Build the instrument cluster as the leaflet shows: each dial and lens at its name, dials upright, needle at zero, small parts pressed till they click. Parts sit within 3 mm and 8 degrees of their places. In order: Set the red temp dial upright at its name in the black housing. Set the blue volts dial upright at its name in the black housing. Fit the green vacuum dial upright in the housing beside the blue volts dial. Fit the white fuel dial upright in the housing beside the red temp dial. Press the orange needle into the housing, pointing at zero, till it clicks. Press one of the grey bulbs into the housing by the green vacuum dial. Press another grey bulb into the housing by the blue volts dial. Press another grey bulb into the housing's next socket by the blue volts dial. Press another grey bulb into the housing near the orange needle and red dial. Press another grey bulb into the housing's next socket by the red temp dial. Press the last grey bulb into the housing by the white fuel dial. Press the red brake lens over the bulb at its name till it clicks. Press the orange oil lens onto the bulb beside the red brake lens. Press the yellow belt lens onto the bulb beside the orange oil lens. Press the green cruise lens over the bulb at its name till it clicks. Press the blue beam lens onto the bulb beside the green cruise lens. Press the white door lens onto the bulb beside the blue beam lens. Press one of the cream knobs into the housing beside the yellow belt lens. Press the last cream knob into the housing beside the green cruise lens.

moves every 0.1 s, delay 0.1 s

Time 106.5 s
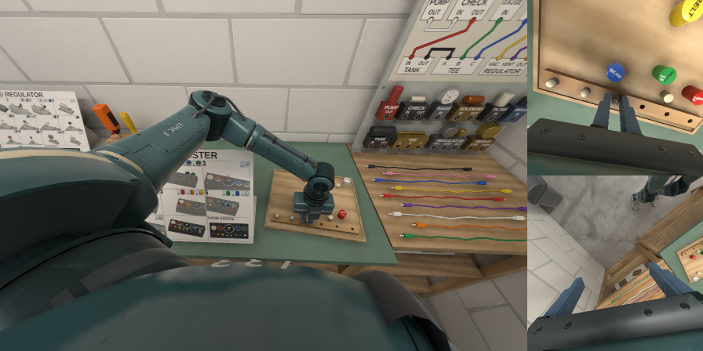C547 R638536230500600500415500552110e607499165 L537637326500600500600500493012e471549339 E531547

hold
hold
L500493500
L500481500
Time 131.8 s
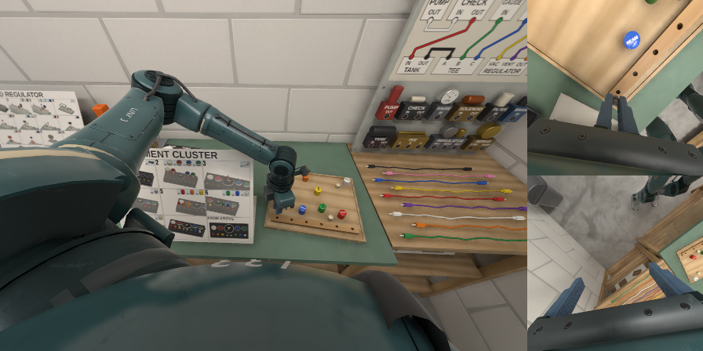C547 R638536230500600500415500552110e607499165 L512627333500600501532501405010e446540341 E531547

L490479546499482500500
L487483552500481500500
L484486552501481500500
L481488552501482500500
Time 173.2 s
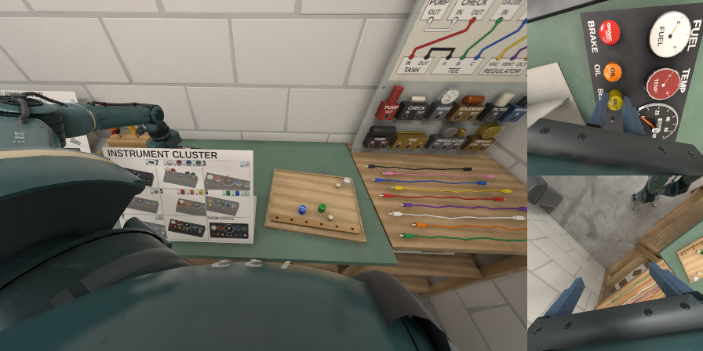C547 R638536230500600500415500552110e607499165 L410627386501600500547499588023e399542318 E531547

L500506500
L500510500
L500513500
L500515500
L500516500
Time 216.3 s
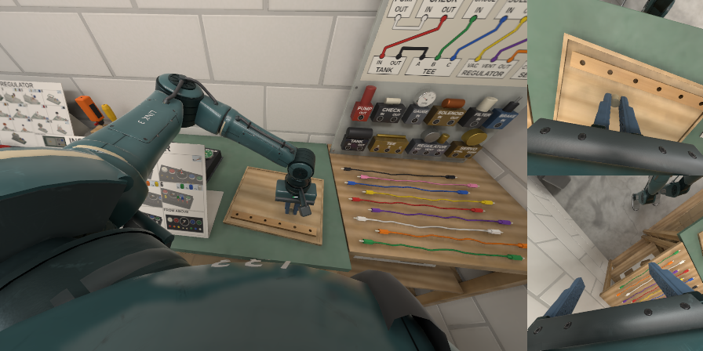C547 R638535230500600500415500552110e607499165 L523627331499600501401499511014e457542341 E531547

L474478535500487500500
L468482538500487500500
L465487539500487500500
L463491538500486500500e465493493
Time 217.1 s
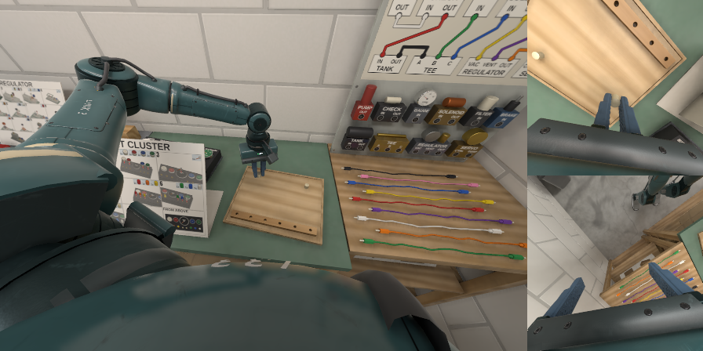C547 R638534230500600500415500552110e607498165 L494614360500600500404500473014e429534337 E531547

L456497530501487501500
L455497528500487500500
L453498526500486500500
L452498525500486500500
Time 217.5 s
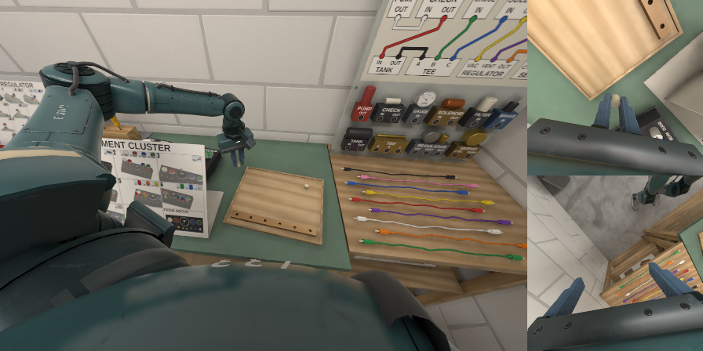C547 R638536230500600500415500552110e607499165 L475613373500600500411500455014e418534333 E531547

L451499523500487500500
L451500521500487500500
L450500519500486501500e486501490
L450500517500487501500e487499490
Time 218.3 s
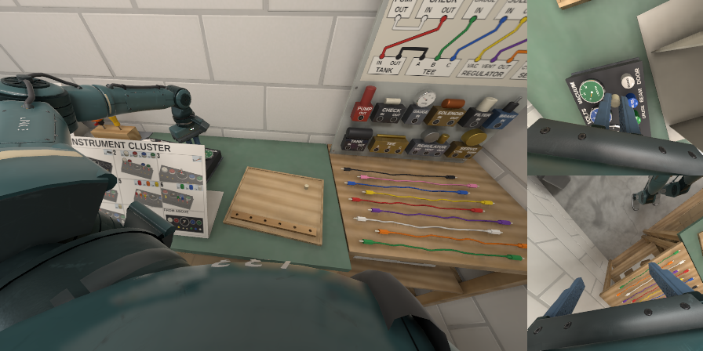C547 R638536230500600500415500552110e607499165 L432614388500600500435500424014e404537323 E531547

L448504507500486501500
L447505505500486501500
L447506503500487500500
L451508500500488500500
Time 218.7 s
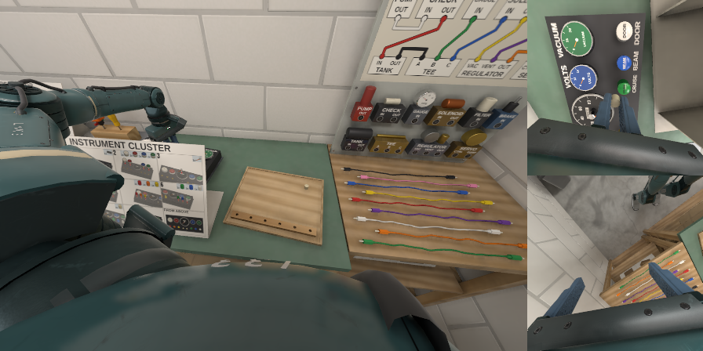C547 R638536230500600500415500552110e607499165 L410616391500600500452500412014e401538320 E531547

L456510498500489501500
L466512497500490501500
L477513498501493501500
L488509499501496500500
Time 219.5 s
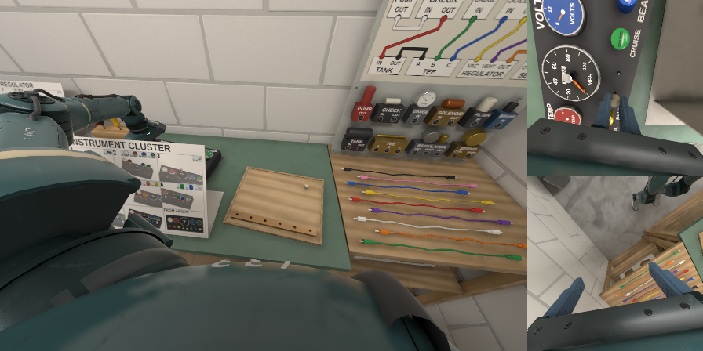C547 R638536230500600500415500552110e607499165 L391622390500600500468500405014e401542320 E531547

L501503500
L502506500
L501508500
L500508500
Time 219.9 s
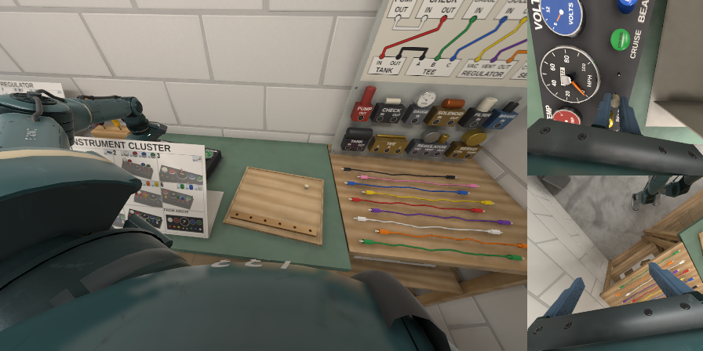C547 R638536230500600500415500552110e607499165 L392624390500600500468500405014e401542320 E531547

L500505500
L500502500
hold
hold
L500505500
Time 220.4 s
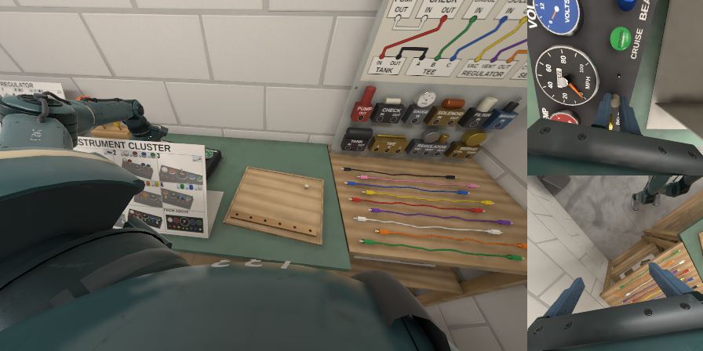C547 R638536230500600500415500552110e607499165 L392625390500600500468500405014e402543321 E531547

L500509500
L500510500
L500510500
L500512500
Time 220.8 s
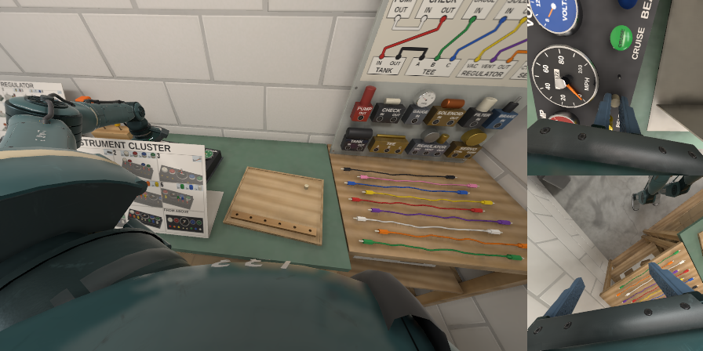C547 R638536230500600500415500552110e607499165 L391627391500600500469500405014e403544322 E531547

L500515500
L500516500
hold
L500511500e503499503
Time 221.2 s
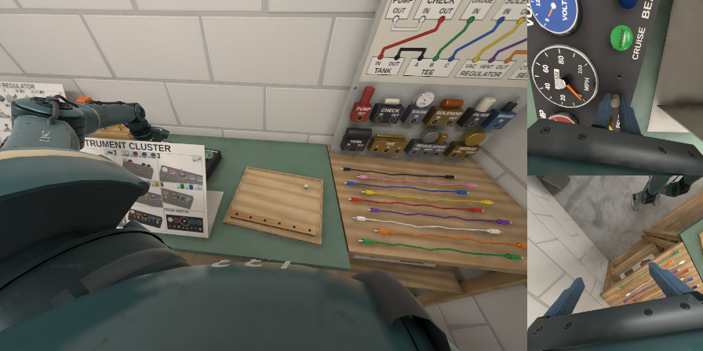C547 R638536230500600501415499552110e606499166 L391628391501600501469501405014e403545323 E531547

L500505500e500496500
L500501500
L500498500
hold
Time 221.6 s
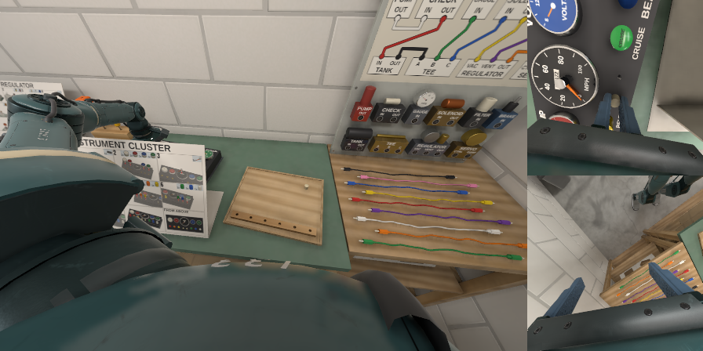C547 R638536230500600500415500552110e607499165 L392627390500600500468500405014e403543322 E531547

hold
L500497500500500500510
L500497500500500500508
hold
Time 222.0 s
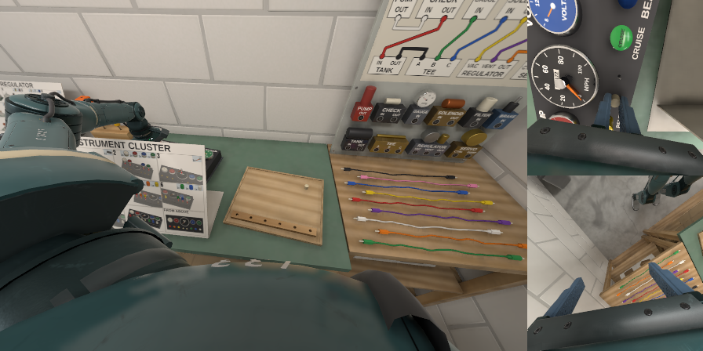C547 R638535230500600500415500552110e607499165 L392627390501600500468500405017e403543322 E531547

hold
L500499500
L500487500
L503475500
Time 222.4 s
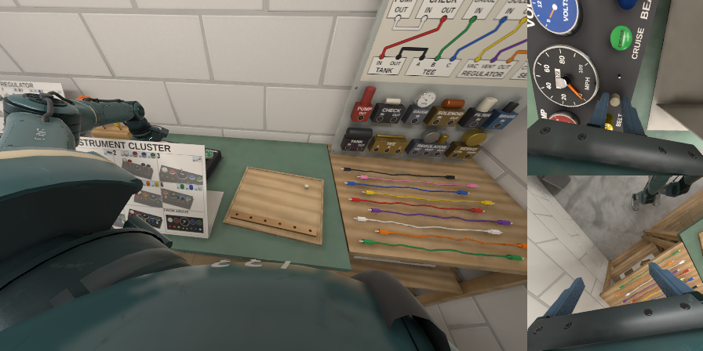C547 R638536230500600500415500552110e607499165 L392627390500600500468500405022e403543322 E531547

L515476501
L528485502500500500505
L542492504
L550495503
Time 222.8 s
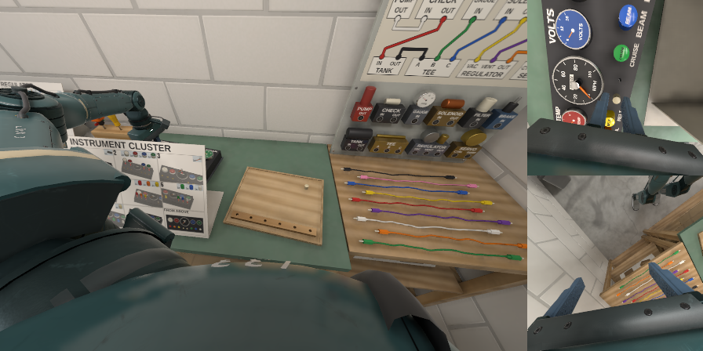C547 R638536230500600500415500552110e607499165 L398618391500600500468500405024e400539319 E531547

L554496502
L554497500
Re500500500 L554498499e513495511
L553499498e515494512
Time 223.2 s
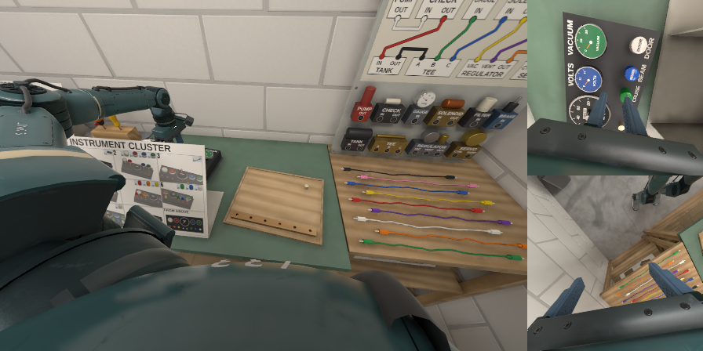C547 R638536230500600500415500552110e607499165 L419615392500600500468500405027e403538322 E531547

L553499497
L553500495
L553500495
L553500494
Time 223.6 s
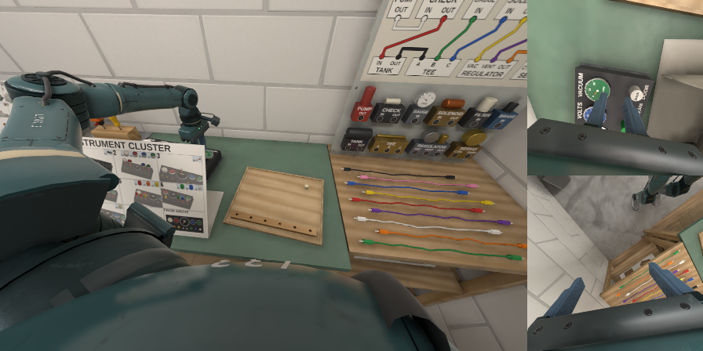C547 R638536230500600500415500552110e607499165 L442615390500600500468500405027e409537327 E531547

L553500493e525497515
L553500492e527496515
L553500492e528498514
L553502490e531499514
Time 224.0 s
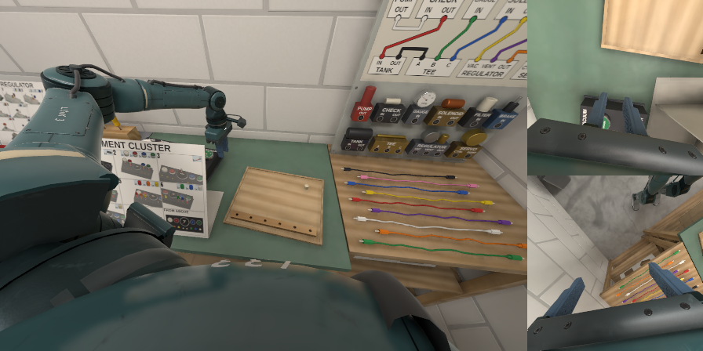C547 R638535230500600500415500552110e607499165 L464615388500600500468500405027e419535333 E531547

L552502489
L551502489
L552502488
L551503487
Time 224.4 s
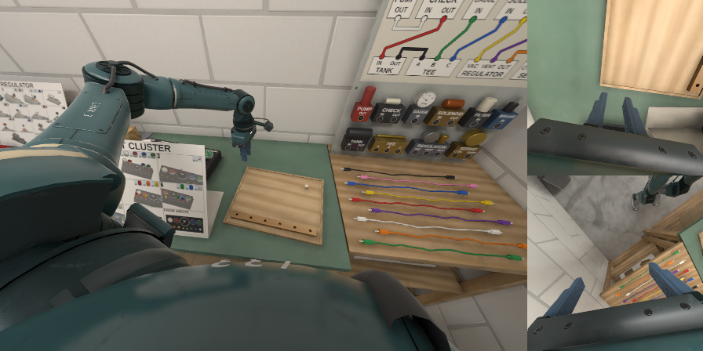C547 R638536230500600500415500552110e607499165 L487616383499600500468500405027e432535338 E531547

L551504485e539501507
L551504485e540500505
L551504485
L550506483
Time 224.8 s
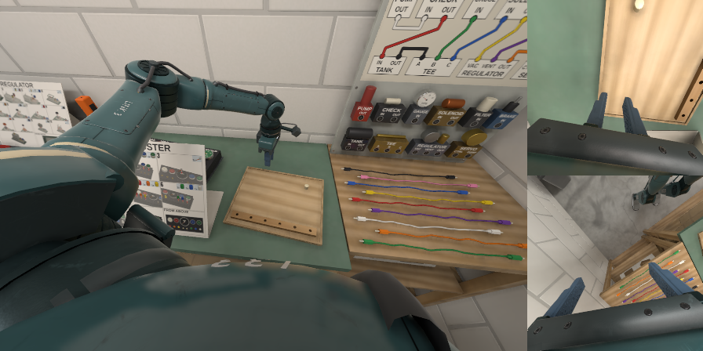C547 R638535230500600500415500552110e607499165 L509617377499600500468500405027e449536341 E531547

L549508482
L548510481
L544513482e539509493
L539515483e538511492
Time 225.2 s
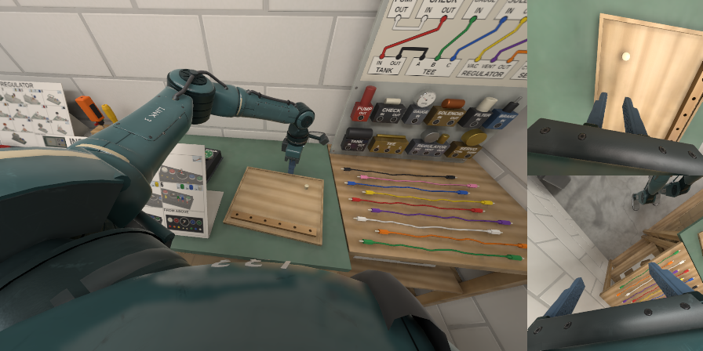C547 R638536230500600500415500552110e607499165 L530620370499600500468500405027e466540341 E531547

L528517487e527511492
L517518491
L507512496
hold
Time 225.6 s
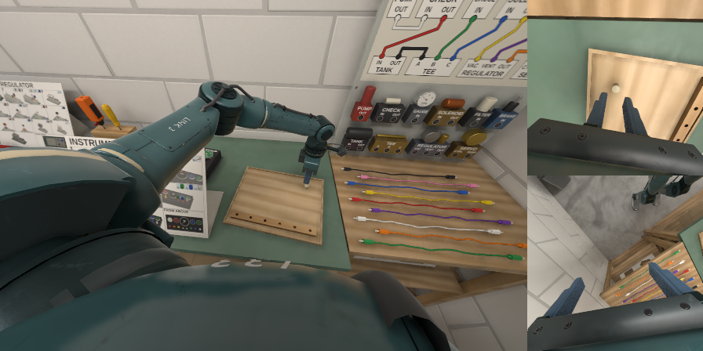C547 R638535230500600500415500552110e607499165 L542627364499600500468500405027e478545337 E531547

L500500501
hold
L500502500
L500510500
L500519501
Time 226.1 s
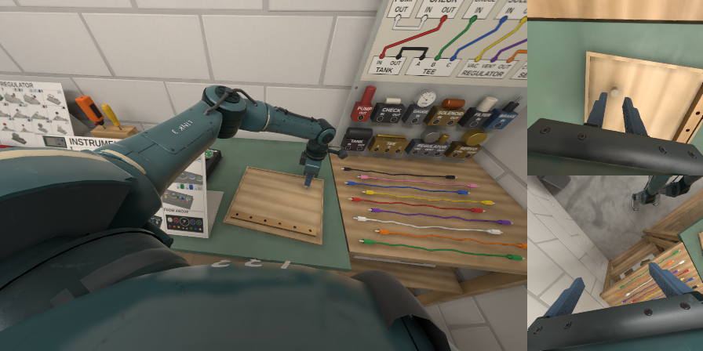C547 R638535230500600500415500552110e607499165 L543629364500600500468500405027e479546337 E531547

L500520501
L500515500
L501508499
L500504500
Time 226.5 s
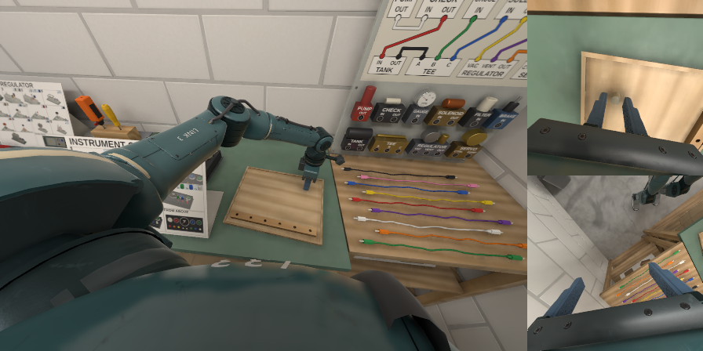C547 R638535230500600500415500552110e607499165 L543636364499600500468500405027e481551336 E531547

hold
hold
L500500500500500500472
hold
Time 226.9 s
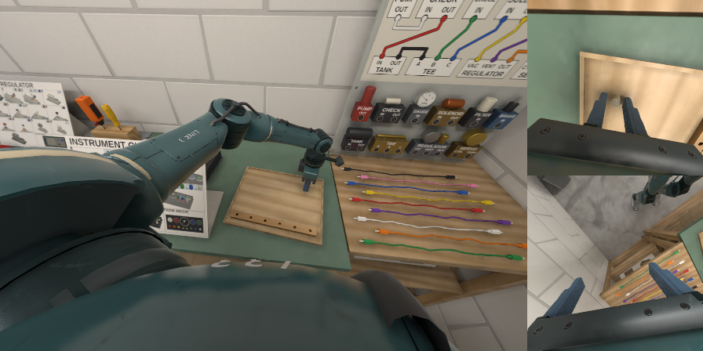C547 R638535230500600500415500552110e607499165 L543637364500600500468500405027e481551335 E531547

hold
hold
L500498500
L500488500
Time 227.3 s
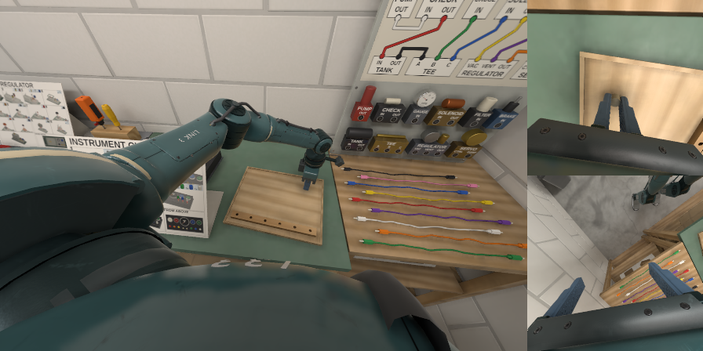C547 R638535230500600500415500552110e607499165 L543637364500600500468500405015e481551335 E531547

L499476501
L493468502
L485466502e479473509
L471469505
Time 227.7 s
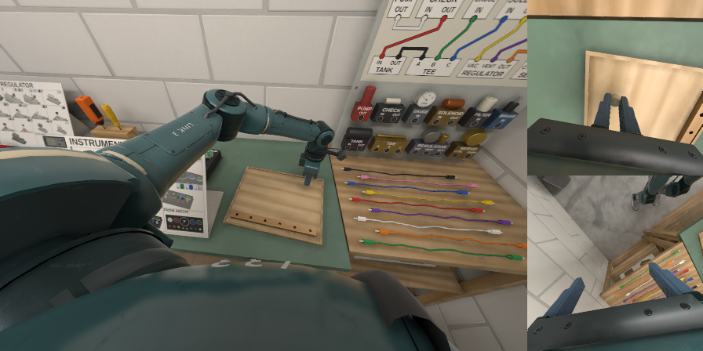C547 R638535230500600500415500552110e607499165 L542628364500600500468500405015e477546337 E531547

L459474507
L451479509
L448484509
L447488509e452488500
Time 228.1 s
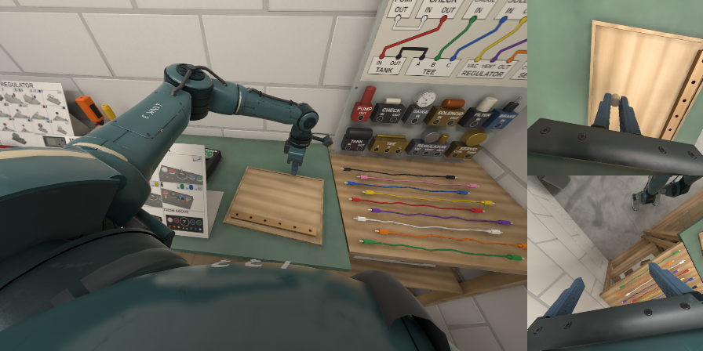C547 R638536230500600500415500552110e607499165 L526617367500600501468500405015e460536341 E531547

L446490509e454490497
L446492509e455493494
L445495509e455497491
L446496509e456498488
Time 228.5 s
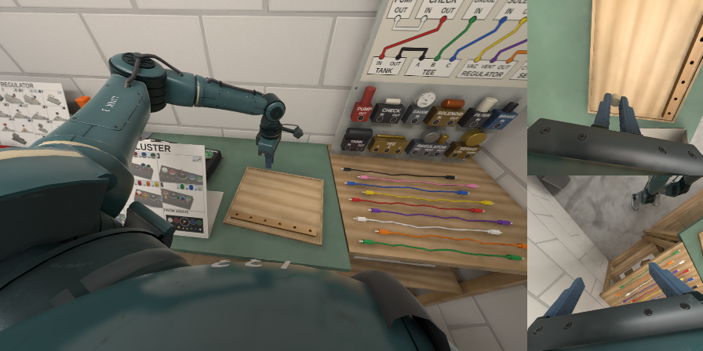C547 R638536230500600500415500552110e607499165 L503612371500600500468500405015e440532340 E531547

L445497509e459498486
L445497510
L446498509
L446498509
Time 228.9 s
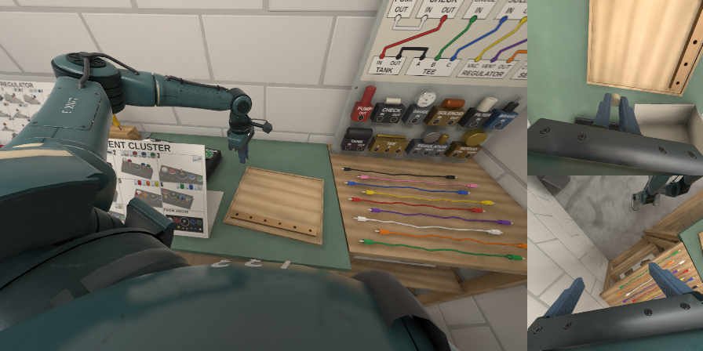C547 R638536230500600500415500552110e607499165 L480611374500600500468500405015e421532334 E531547

L446499509
L445500510
L446501510
L446502509
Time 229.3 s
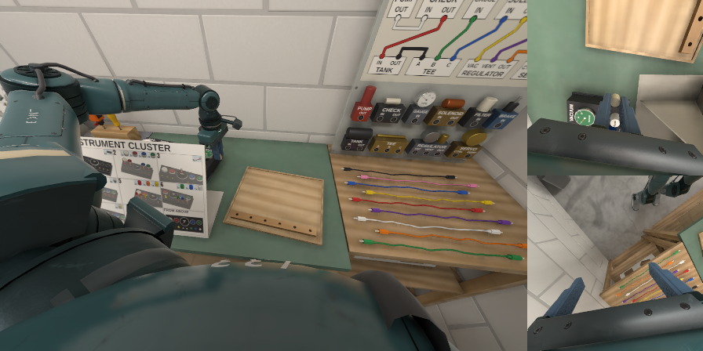C547 R638535230500600500415500552110e607499165 L457610378500600500468500405015e407534326 E531547

L445503509
L445504509
L445505509
L446507509
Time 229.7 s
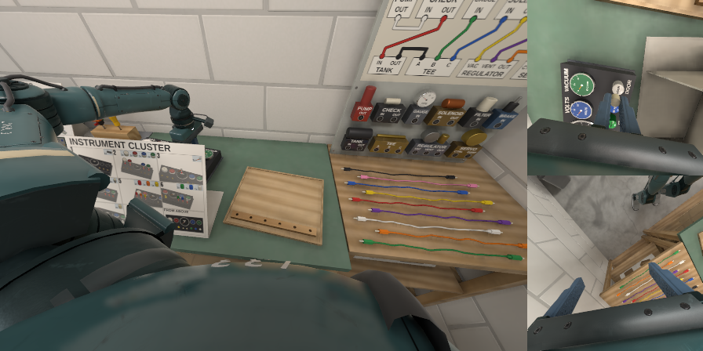C547 R638535230500600500415500552110e607499165 L433611382500600500468500405015e399536318 E531547

L447508509
L450511509e499501500
L456514508e502501504
L467517506e505502506
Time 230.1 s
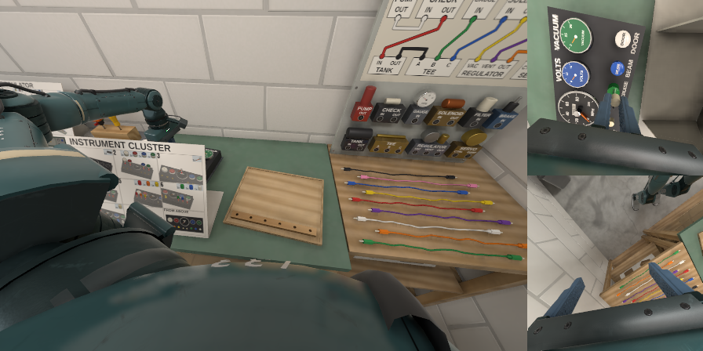C547 R638536230500600500415500552110e607499165 L411615386501600500468500405015e397538316 E531547

L479518504e505502506
L490511502
hold
hold
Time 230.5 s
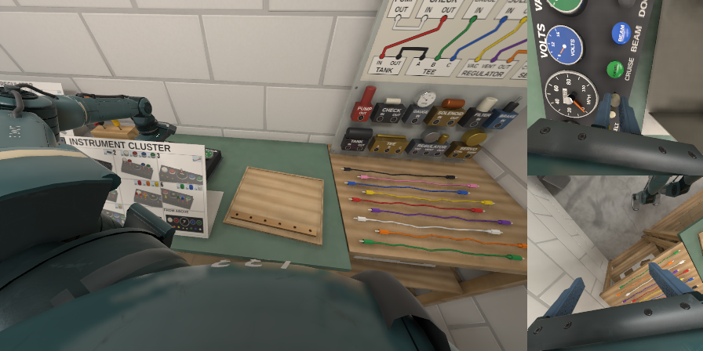C547 R638535230500600500415500552110e607499165 L401622388500600500468500405015e399539318 E531547

hold
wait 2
L501503500
L501506500
L500508500
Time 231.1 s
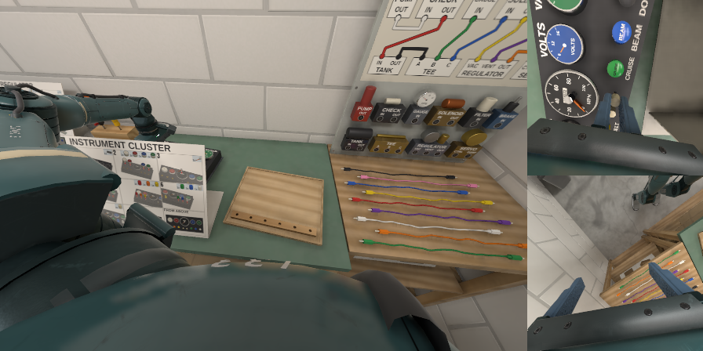C547 R638535230500600500415500552110e607499165 L401622388500600500468500405015e399539318 E531547

L500508500
L500505500
hold
hold
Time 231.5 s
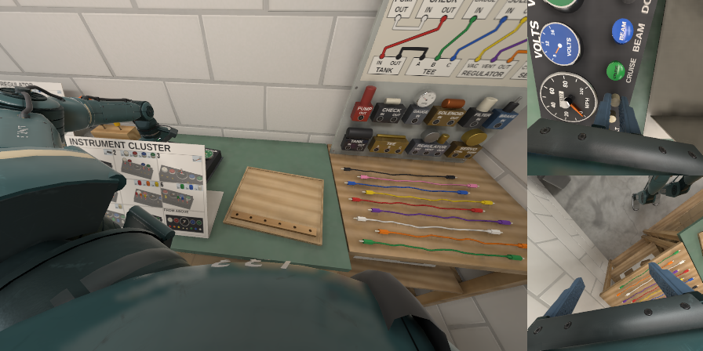C547 R638535230500600500415500552110e607499165 L401625388500600500468500405015e400539319 E531547

L500505500
L500509500
L500511500
L500510500
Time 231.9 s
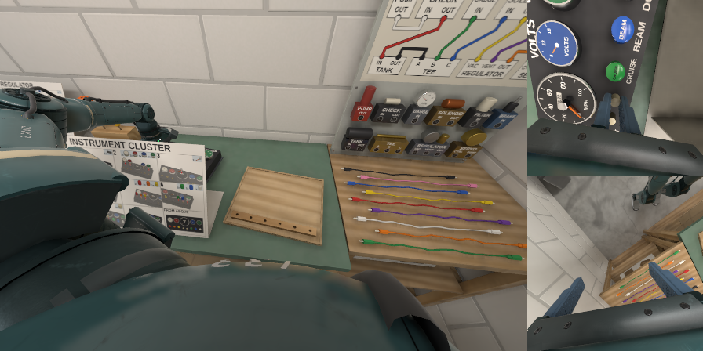C547 R638536230500600500415500552110e607499165 L401627388500600500468500405015e401540320 E531547

L500513500
L500515500
L500516500
hold
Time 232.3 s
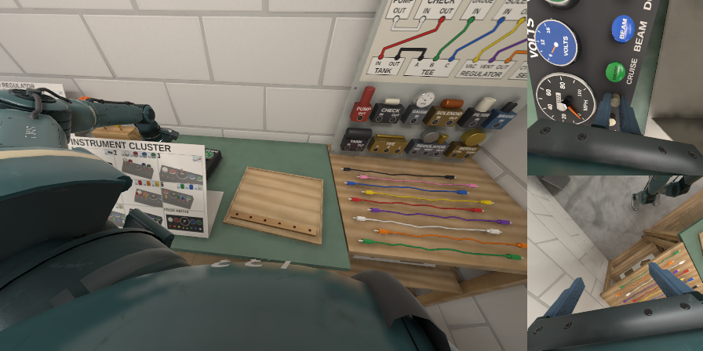C547 R638536230500600501415499552110e606499166 L401627389500600501469501405015e401541321 E531547

L500511500
L500506500
L500501500
L500498500
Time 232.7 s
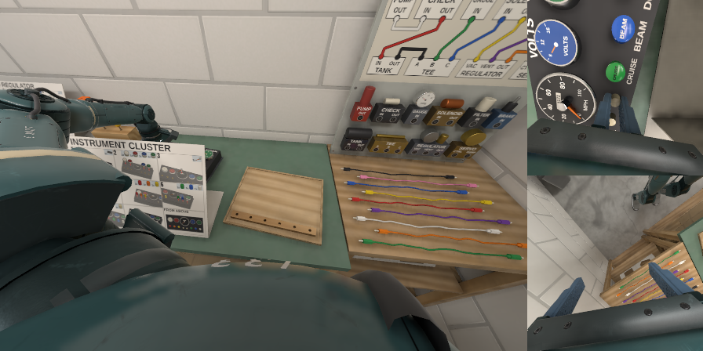C547 R638536230500600500415499552110e607499165 L401627388500600500468500405015e401540320 E531547

L501497500
hold
hold
hold
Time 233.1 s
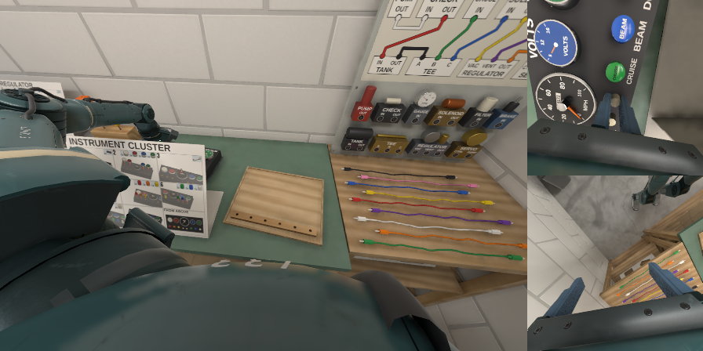C547 R638535230500600500415500552110e607499165 L401627387500600500468500405015e400540319 E531547

L500497500500500500510
L500497500500500500508
hold
hold
L500494500
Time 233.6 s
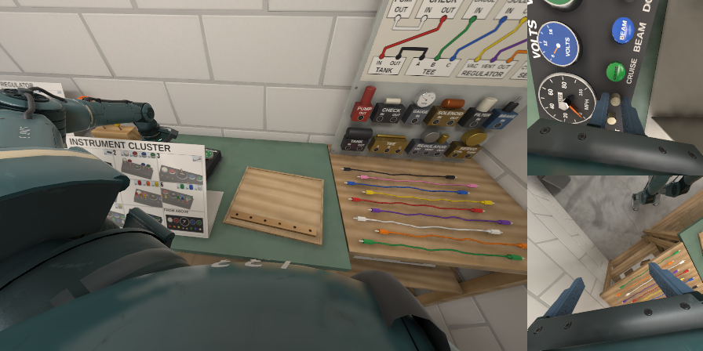C547 R638536230500600500415500552110e607499165 L401626388500600501468501405023e400540319 E531547

L500479500
L500464499
L500454499
L500452500499500500540
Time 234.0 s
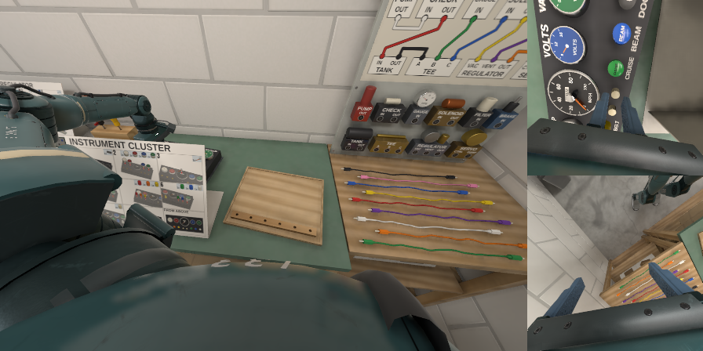C547 R638535230500600500415500552110e607499165 L401618388500600500468501405023e397538316 E531547

L500454500499500500540
L500463500499500500540
L500473500500500500540
L500484500500500500539
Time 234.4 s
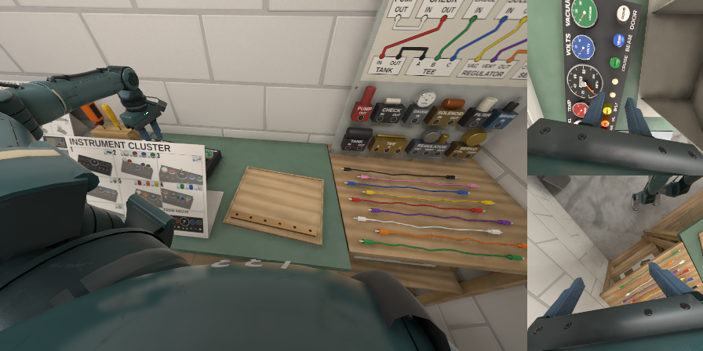C547 R638536230500600500415500552110e607499165 L401599387500600500468500405041e394536313 E531547

L500491500
L500496500
hold
hold
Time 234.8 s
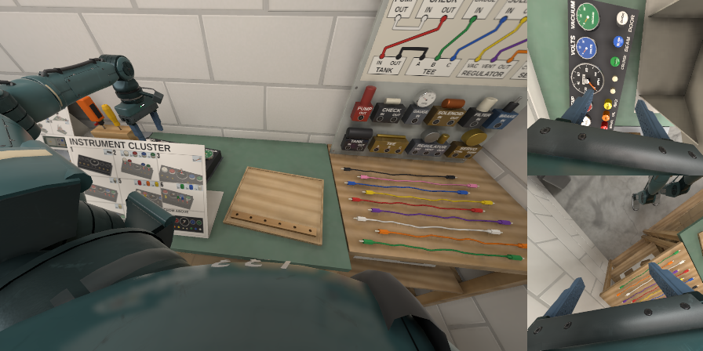C547 R638535230500600500415500552110e607499165 L401594387500600500468500405077e394536313 E531547

hold
hold
hold
hold
